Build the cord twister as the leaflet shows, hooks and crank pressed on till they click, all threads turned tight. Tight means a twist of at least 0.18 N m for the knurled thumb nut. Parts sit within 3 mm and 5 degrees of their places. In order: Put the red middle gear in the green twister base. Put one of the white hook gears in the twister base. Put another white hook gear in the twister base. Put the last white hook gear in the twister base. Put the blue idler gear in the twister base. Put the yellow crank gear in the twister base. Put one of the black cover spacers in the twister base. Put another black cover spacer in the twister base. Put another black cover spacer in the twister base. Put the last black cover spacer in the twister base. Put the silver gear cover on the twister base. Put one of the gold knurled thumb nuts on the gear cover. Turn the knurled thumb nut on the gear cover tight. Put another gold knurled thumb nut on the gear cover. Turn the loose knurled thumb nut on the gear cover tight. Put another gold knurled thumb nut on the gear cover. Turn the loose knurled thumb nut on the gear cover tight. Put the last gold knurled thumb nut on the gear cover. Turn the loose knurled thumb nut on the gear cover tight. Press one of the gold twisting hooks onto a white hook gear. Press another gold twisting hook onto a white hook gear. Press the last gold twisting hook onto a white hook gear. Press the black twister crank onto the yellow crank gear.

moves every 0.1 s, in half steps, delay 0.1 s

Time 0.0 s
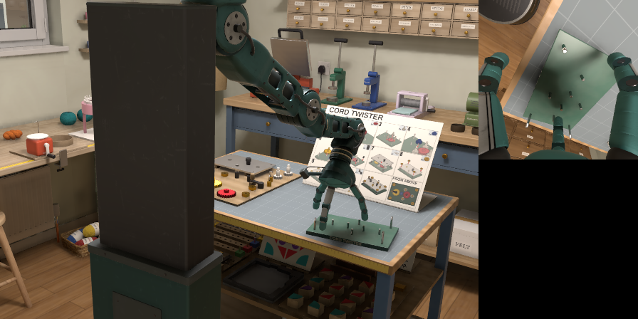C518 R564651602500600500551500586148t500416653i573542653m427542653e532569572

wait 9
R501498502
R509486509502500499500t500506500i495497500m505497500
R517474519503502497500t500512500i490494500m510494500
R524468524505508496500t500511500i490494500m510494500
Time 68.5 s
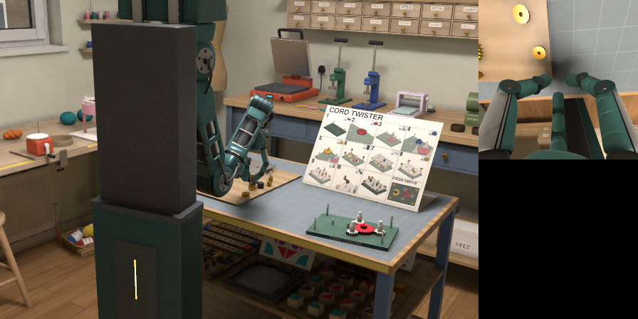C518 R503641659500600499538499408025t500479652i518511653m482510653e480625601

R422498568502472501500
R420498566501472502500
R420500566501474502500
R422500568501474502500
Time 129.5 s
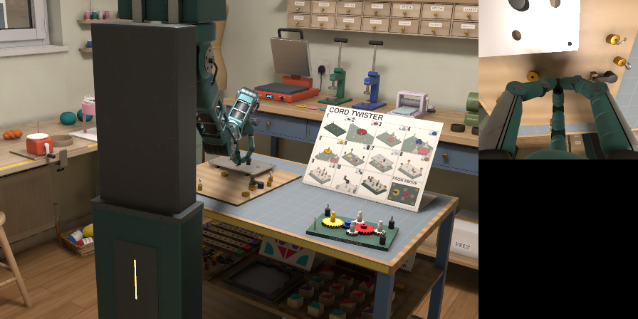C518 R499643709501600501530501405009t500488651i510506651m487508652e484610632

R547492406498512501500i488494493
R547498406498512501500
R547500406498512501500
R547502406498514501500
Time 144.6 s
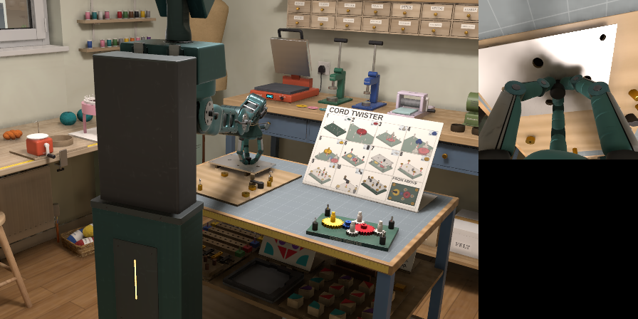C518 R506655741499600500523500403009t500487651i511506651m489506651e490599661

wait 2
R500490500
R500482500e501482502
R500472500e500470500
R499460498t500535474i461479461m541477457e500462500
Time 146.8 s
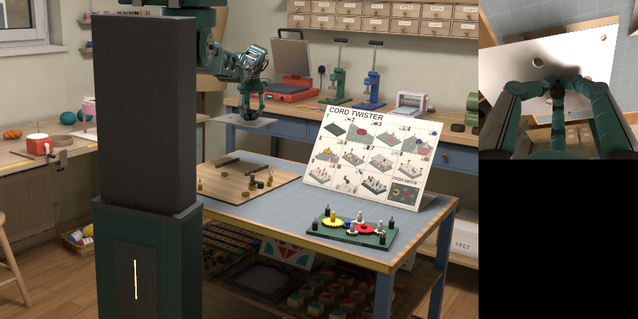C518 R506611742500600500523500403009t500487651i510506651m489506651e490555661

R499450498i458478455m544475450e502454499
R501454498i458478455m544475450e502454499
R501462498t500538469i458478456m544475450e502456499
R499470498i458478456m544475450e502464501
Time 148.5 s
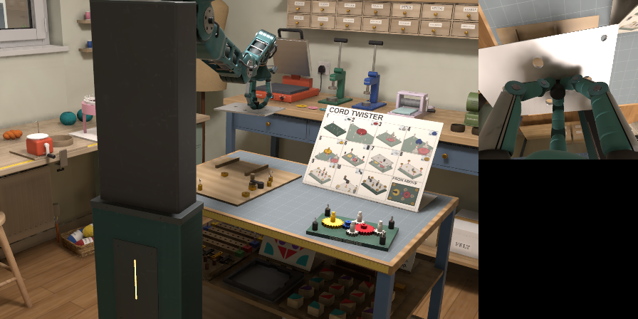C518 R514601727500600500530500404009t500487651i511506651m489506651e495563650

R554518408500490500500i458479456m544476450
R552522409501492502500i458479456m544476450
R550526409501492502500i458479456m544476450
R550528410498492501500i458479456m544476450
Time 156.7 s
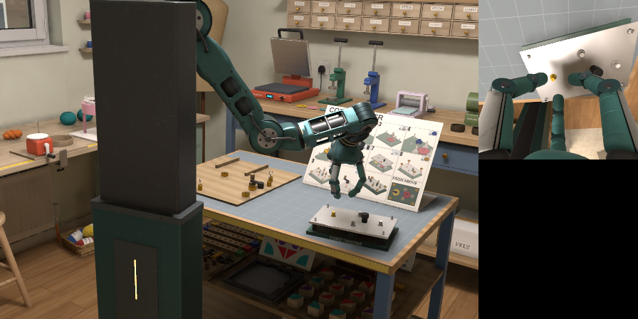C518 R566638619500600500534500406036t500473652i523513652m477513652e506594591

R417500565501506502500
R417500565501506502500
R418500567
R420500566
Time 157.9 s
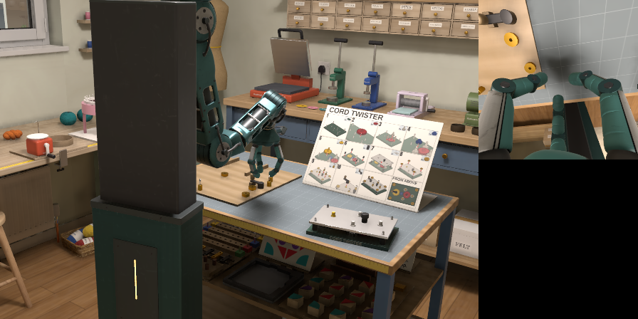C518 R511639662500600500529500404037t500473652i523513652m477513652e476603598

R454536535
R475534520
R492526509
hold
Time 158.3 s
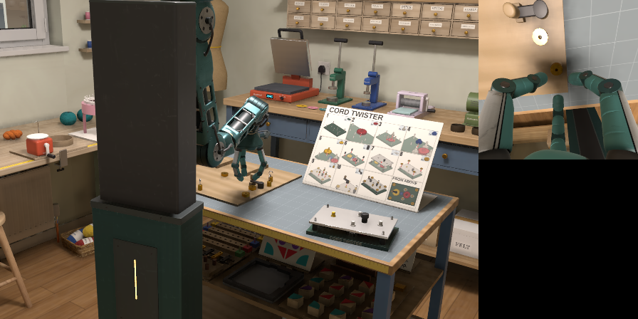C518 R503646669500600500529500404037t500473652i523513652m477513652e474604597

R500502500
hold
hold
R500520500
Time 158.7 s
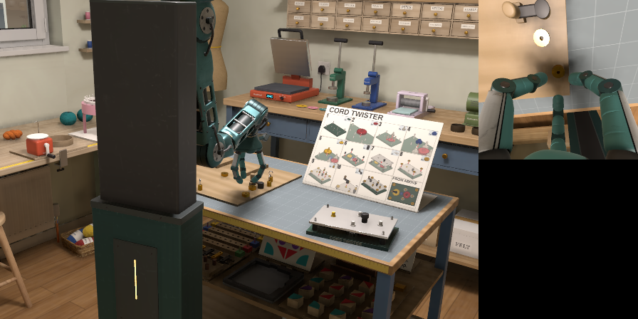C518 R503647669500600500529500404037t500473652i523513652m477513652e474604597

R500540500
R499548498
R500546500
R500536500
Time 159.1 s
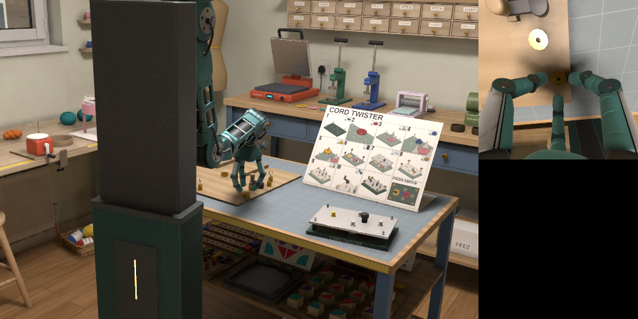C518 R503657669500600500529500404037t500473652i523513652m477513652e473604596

R500522500
R500510500
hold
R500500500500502500500
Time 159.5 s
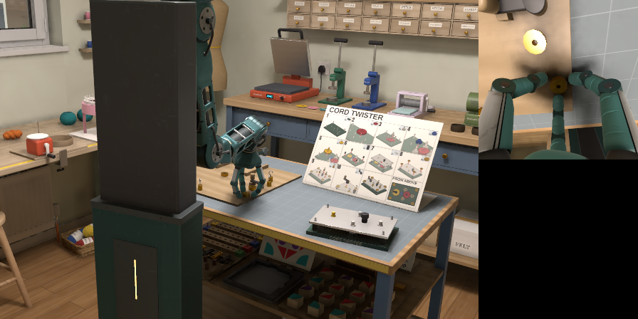C518 R503660669500600500529500404037t500473652i523513652m477513652e473604596

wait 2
Rt500502500i498499500m502499500
Rt500505500i496498500m504498500
hold
Rt500505500i496498500m504497500
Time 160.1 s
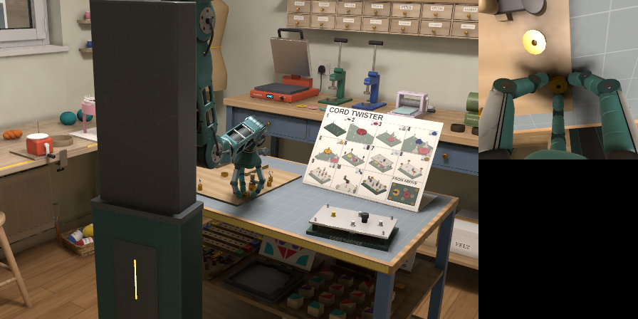C518 R503660669500600500528500404031t500476652i521512652m479512652e473604596

Rt500505500i496498500m504497500
Rt500505500i496498500m504497500
Rt500505500i496498500m504497500
Rt500502499i496498498m504498498
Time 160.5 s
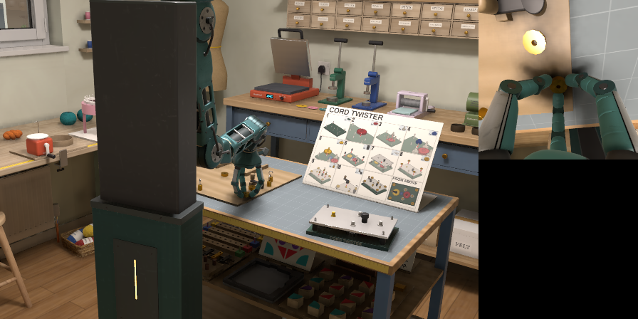C518 R503660669500600500528500404023t500481653i518510653m483510653e473604596

Rt500507496i490494494m510494494
Rt500512494i484491491m516491491
R500498500t500513494i484491491m516491491
R500484500
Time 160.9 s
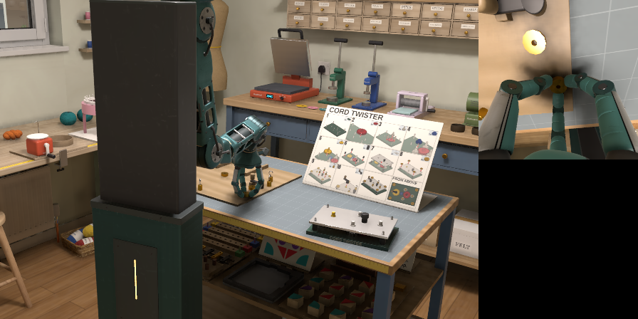C518 R503660669500600500528500404021t500482652i516509652m484509652e473604596

R502464499
R503440497
R507424489i485491492
R522426468500498500500
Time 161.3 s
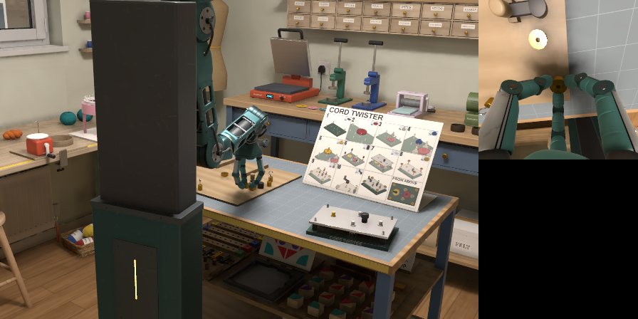C518 R503650668500600500528500404020t500482652i516509652m484509652e473604596

R538440447500496500500
R552462430
R558480422498498501500
R559492419
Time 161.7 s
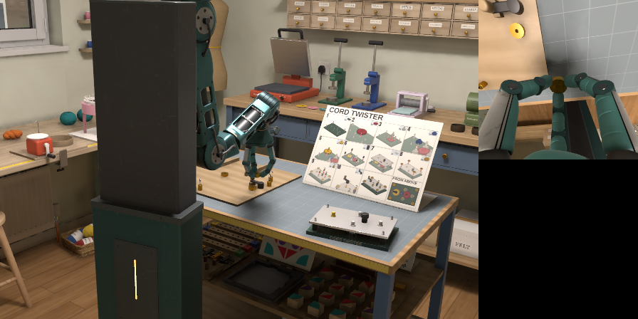C518 R514638654500600501530501405020t500482652i516509652m484509652e475604593

R560498421
R560500421498502501500
R559500419498504501500
R559500419498506501500
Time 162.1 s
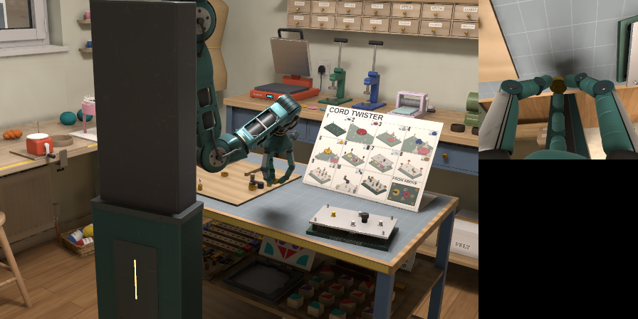C518 R527638636499600501529501404020t500482652i516509652m484509652e478604590

R561500419498508499500
R561502419499510498500
R559504419498512501500
R558508422498510501500
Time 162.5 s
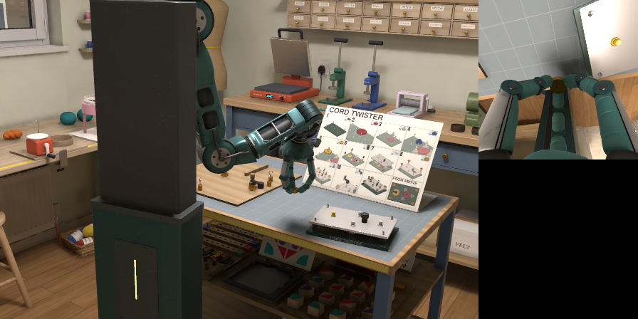C518 R541639618499600501522501402020t500482652i516509652m484509652e484603587

R554516425498508499500
R545530440499498498500
R531540459499488498500
R516536478498486499500
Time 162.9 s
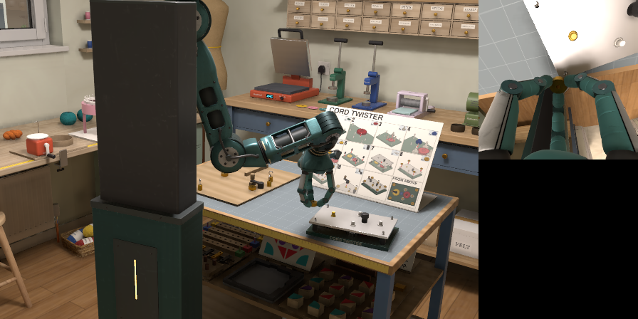C518 R551645605500600501523501403020t500482652i516509652m484509652e491601584

R505524494498488501500
R500512500
hold
R498500501
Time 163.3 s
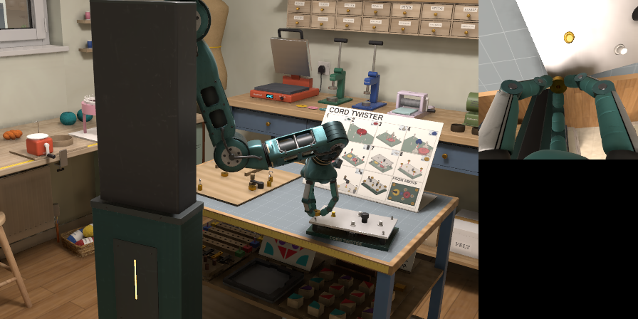C518 R551648604499600500528500404020t500482652i516509652m484509652e492601584

hold
hold
R500502500502500499500
R498506501t500512494i486490492m514491492
R498510501i486490492
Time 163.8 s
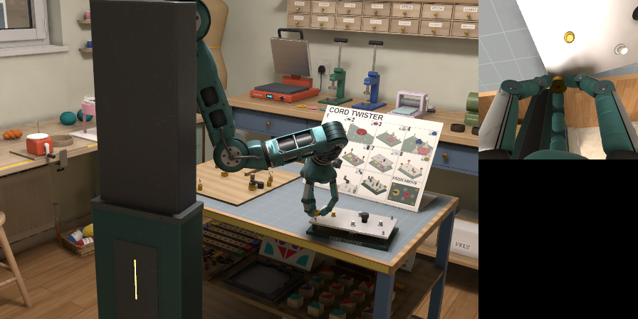C518 R551649604500600501528501404020t500482652i516509652m484509652e491601584

R500510500i486490492
R500510500i486490492
R500508500500506500500t500512494i486490492
R500506500499540498500i486490492
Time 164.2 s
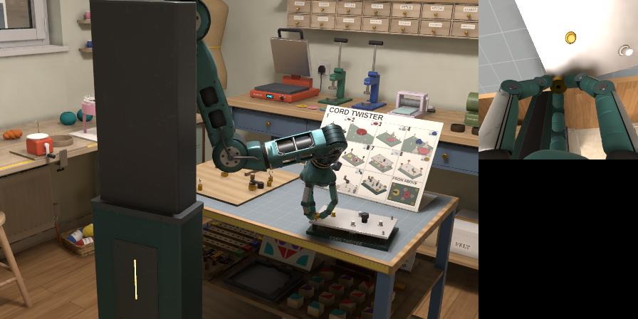C518 R551651604500600501527501404020t500482652i516510652m484509652e491601584

R500502500498576499500i486490492
R500500500498592501500i486490492
R499502498500594500500i486490492
R499502498499594498500i486490492
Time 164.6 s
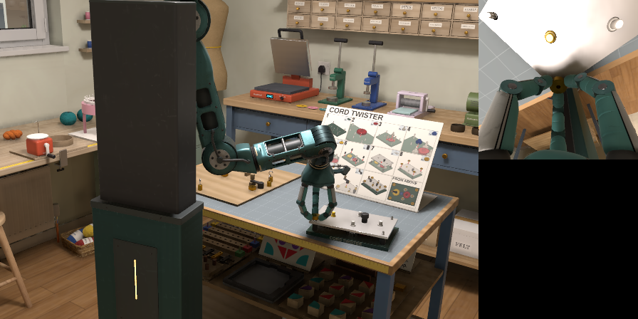C518 R551651604500600500481500402020t500482652i516509652m484509652e483603584

R499502498499594498500i486490492
R499502498499594498500i486490492
R499500498499588498500i486490492
R499500498499554498500i487490492
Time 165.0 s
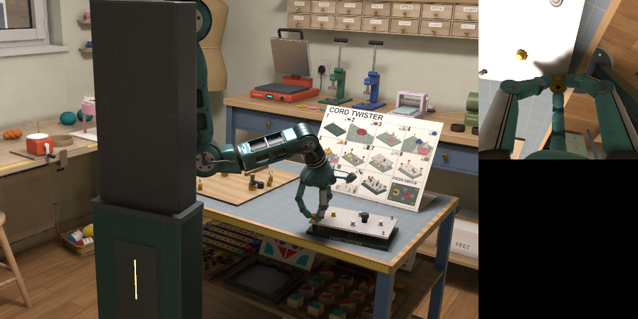C518 R551651605500600500416500445020t500482652i516509652m484509652e472605584

R499500498500520500500i487490492
R499500498500504500500i487490492m514491492
Ri487490492m514491492
Rt500510496i490492495m511493495
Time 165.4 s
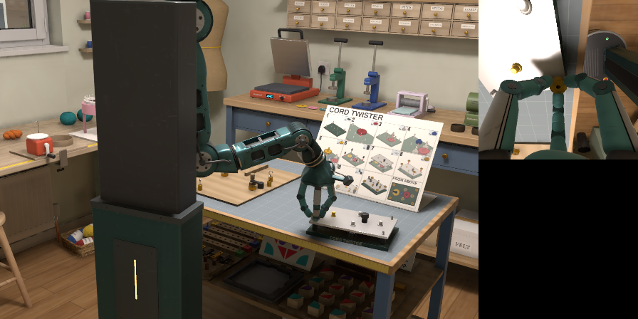C518 R551651605500600500409500459020t500481652i516509652m484509652e471605584

Rt500503499i496497499m504498499
Rt500499500i501500500m499500500
Rt500499500i501501500
Rt500498499i502501499m499501499
Ri502501500m498501500
Rt500498500i502501500m498501500
hold
R500498500t500499500
R501490502t500499500m499501500
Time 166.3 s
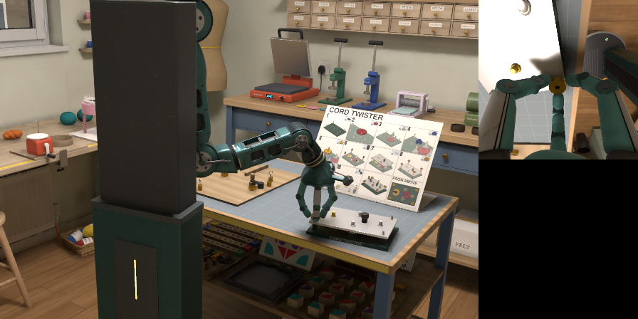C518 R551651604500600500409500459028t500477652i519511652m481511652e471605584

R502480501i501501500
R502474501m499501500
R500476500t500499500
R500486500
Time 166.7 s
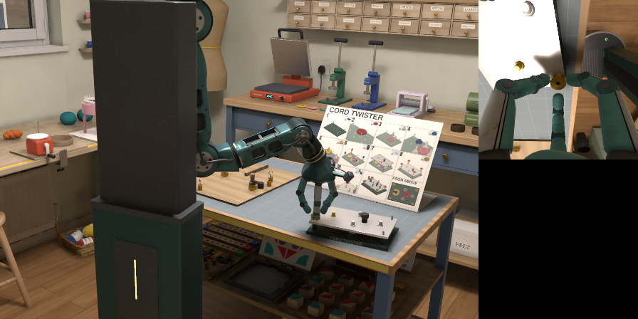C518 R551647605500600500409500459030t500477652i520512652m480512652e472605584

hold
hold
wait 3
R502502499
hold
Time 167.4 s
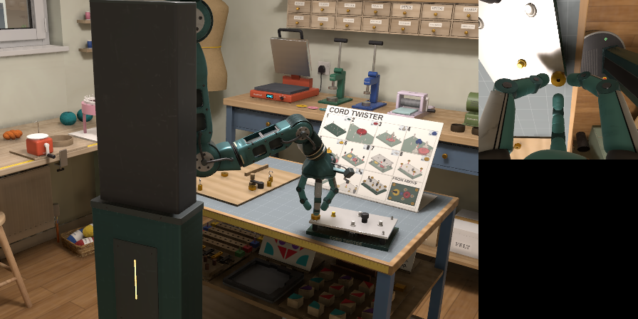C518 R552646604500600500409500459031t500476652i520512652m479512652e473605584

hold
hold
R498500501500462500500t500504501i496498501m505497500
R498500501500426500500t500510500i492495500m509495500
R500500500500414500500t500511500i490494500m510494500
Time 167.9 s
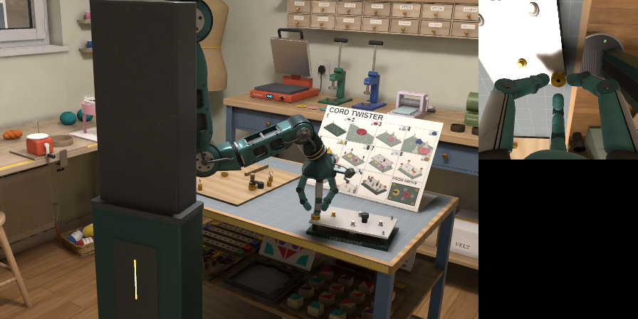C518 R551646605500600500418500442027t500478652i519511652m481511653e474605584

R502502499500412500500t500502499i497498499m502499499
R502502499500412500500t500505498i492496496m508496496
R502502499500412500500t500504500i497498500m503498500
R502502499500412500500t500504499i496498498m505497498
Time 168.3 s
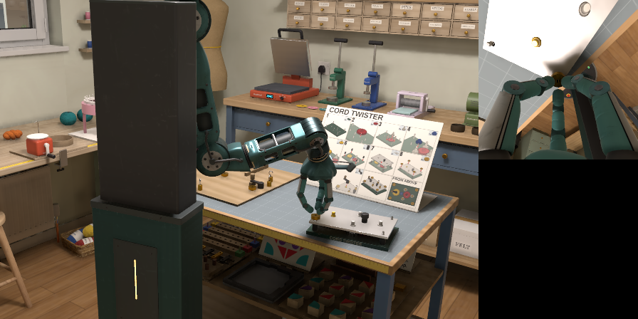C518 R551647604500600500471500404009t500486651i510506650m490506651e483603584

R501500502501418502500t500506497i492495496m508495496
R500500500501450502500t500499501i502501501m498501501
Rt500502499i498499499m503499499
R500500500500498500500t500502500i498499499
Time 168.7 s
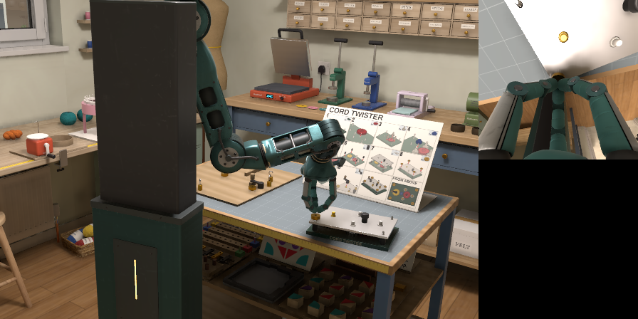C518 R552647605500600501519501402003t500489651i508505650m492504651e490602584

Rt500498501i502501501m498501501
Rt500502500i497498499m503498499
Rt500499501i502501502m498501502
R500502500t500501500i499500500m501499500
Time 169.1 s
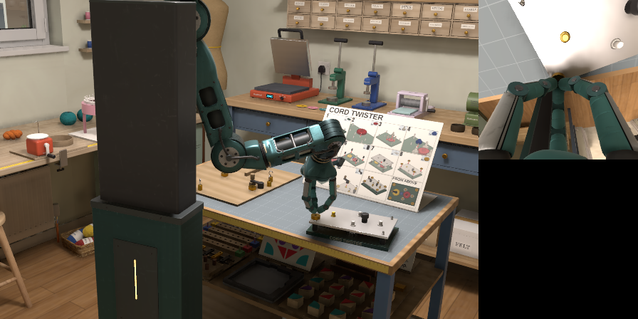C518 R552647605500600501519501402002t500490651i508505651m493504651e490602584

R500510500498500501500t500499501i502501502m498501501
R499518498498508501500t500502499i497498498m504498498
R499516498500550500500t500499501i501500501m498501501
R499512498500594500500
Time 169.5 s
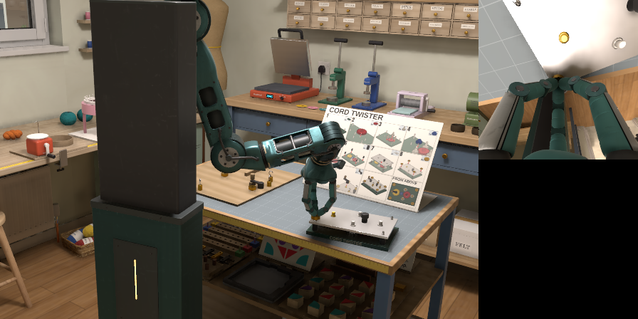C518 R552649605500600500512500401002t500491651i508505651m493504651e490602584

R499512498498616501500t500501500i498499499m502499499
R499512498498620501500t500505498i493496496m507496496
R498510499498616501500t500508496i489493493m512493493
R498506499499604498500i490494494m510494494
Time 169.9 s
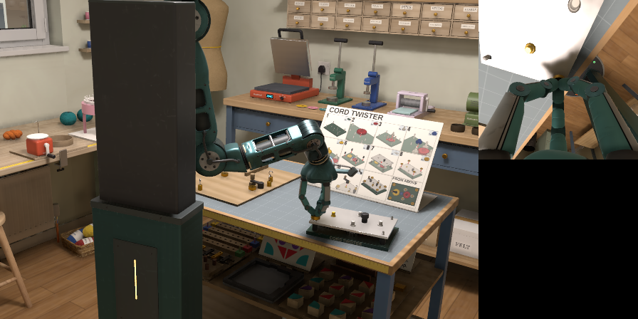C518 R552649605500600500433500425000t500492651i507504651m493504651e478604584

R499494496499528498500t500497502i503502502m497502502
R499482496498440501500
R501482498498398501500
R502492501500386500500
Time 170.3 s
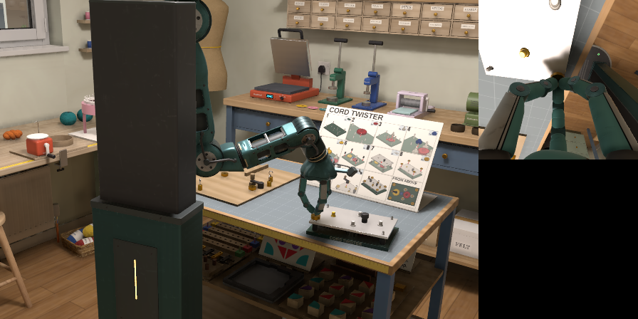C518 R551646604500600499442499418004t500490652i509505652m491505652e478604584

R502510501501382502500
R502524501501388502500
R501520502502462499500
R499512498500556500500
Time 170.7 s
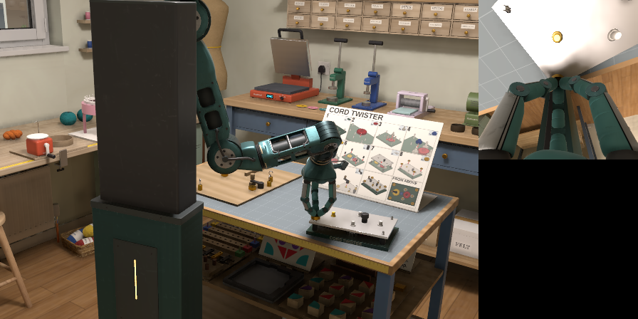C518 R552648604500600500504500400004t500490652i509505652m491505652e487602584

R499514498500606500500
R500514500500620500500
R498512501498620501500
R500510500500614500500t500498501
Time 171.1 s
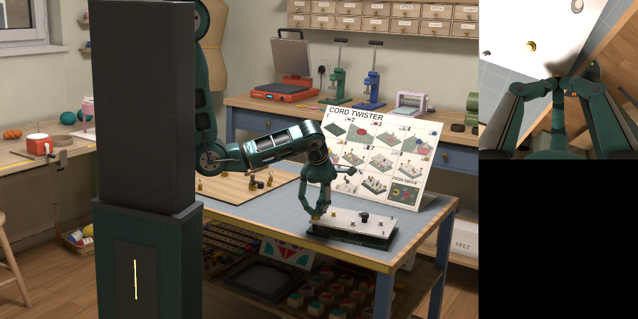C518 R552648604500600500437500422004t500490652i509505652m491505652e478604584

R500500500500548500500i500500501
R500486500499456498500
R502482499500402500500
R504488499500386500500t500501500
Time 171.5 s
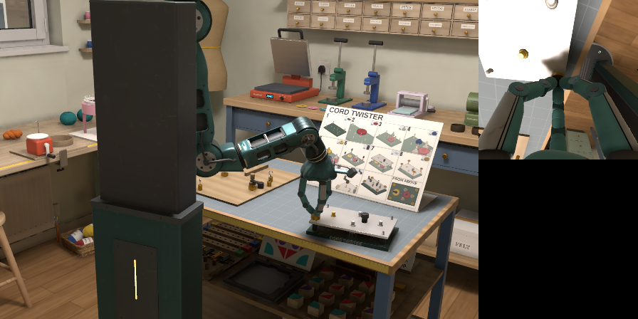C518 R551646604499600499439499420006t500488653i509505653m491505652e478605584

R502506499500384500500t500501500
R502522501502384499500
R502522501502444499500
R500514500500540500500
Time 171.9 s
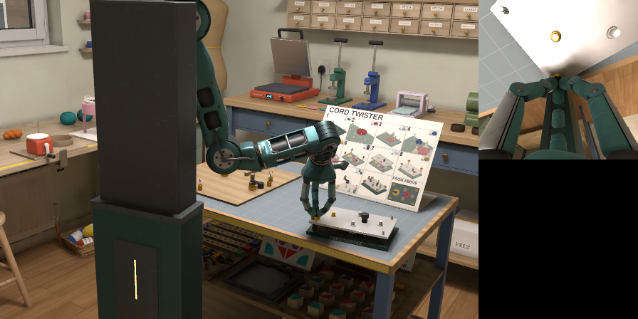C518 R552648604500600500506500400004t500490652i508505652m491505652e488602584

R498514501498600501500
R498514501500618500500i501501500
R498512501500620500500t500498500
R498510501500616500500t500498501
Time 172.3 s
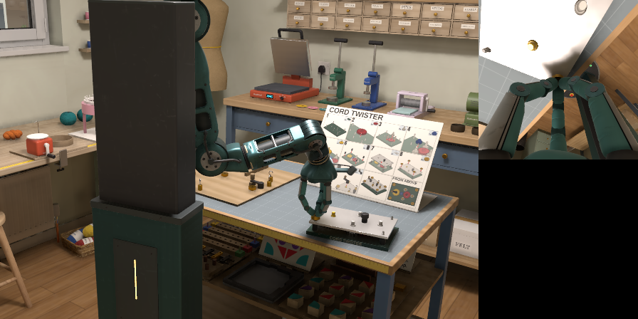C518 R552649604500600500432500426004t500490652i509505652m491505652e476605584

R500502500i502501501
R500488500500474500500
R500482500500410500500t500498501i501500501
R504488499499388498500
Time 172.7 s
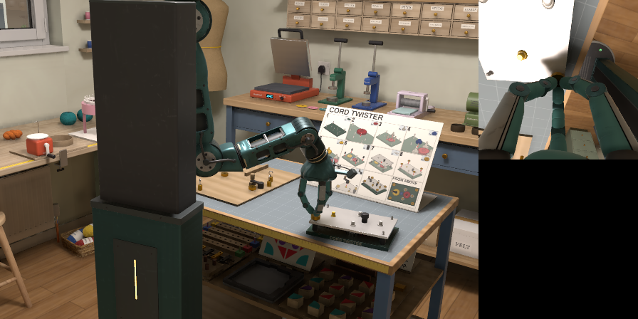C518 R551647604499600500436499423006t500489653i510506653m491505652e477605584

R504502499500384500500t500501500
R502518501500382500500
R501524502502426499500i499500499
R501514502502520499500
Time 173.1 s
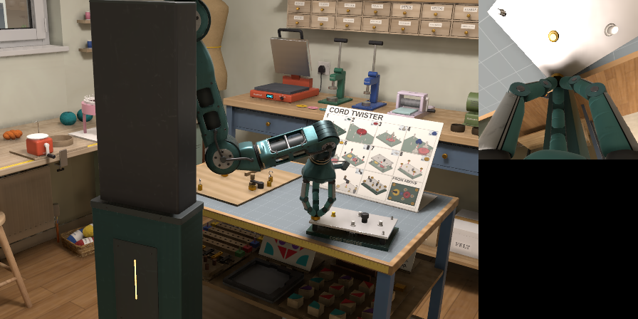C518 R552648605501600500507500400004t500490652i509505652m491505652e488602584

R499514498498592501500t500499500
R499514498498618501500t500498500
R498512499500620500500
R498510501500618500500t500498501i501500501
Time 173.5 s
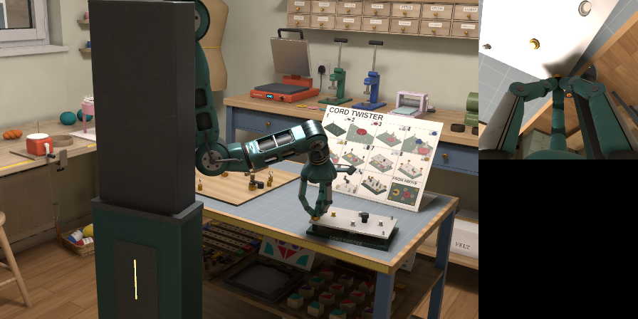C518 R552649604500600500436500423004t500490652i509505652m491505652e477605584

R500504500499580498500
R500492500499492498500m499501501
R500482500500420500500
R502484499500392500500
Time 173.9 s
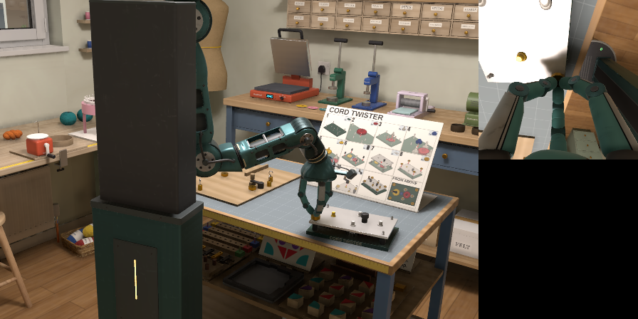C518 R551647604499600500433499426006t500488653i510506653m491505652e476605584

R504498499500384500500t500501500
R504516499500382500500
R502524501502412499500
R501516502502500499500
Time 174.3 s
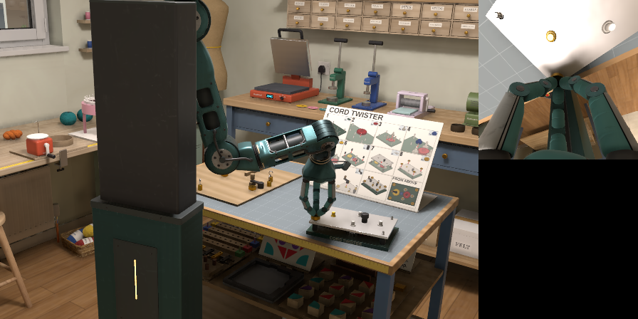C518 R552648604500600500506500400005t500490652i509505652m490506652e488602584

R498514501500582500500
R498514501498616501500t500499500
R498514501500620500500
R498512501500618500500m501500500
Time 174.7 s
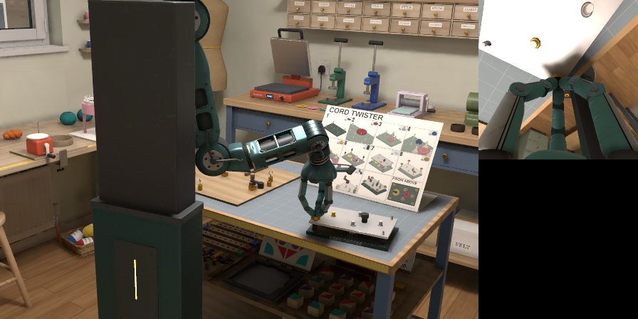C518 R552649604500600500439499421005t500490652i509505652m490506652e477604584

R501506502499594498500t500499501
R501494502499510498500
R501484502500430500500t500498501
R502484499500394500500t500499500
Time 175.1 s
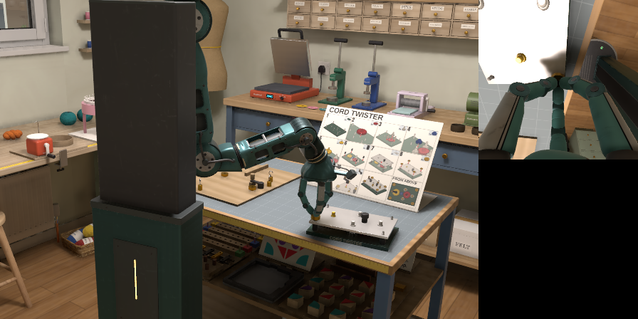C518 R551647605499600499430499429005t500489653i510506653m491505652e476605584

R502494499502384499500t500500499
R502512499502382499500t500501500
R502524499502392499500
R502518501500432500500
